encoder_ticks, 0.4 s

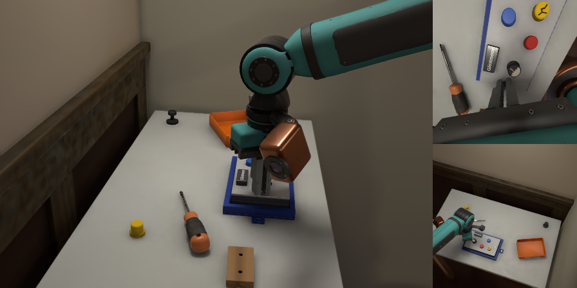R joints -3 6 106 0 67 -131, 696 37 52, 0 0 -100, -72 -69 0, 7. Camera 498 747 470, 34 -84 -42, -92 -39 3
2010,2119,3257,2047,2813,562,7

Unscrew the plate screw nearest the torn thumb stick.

2011,2119,3257,2047,2813,302,0
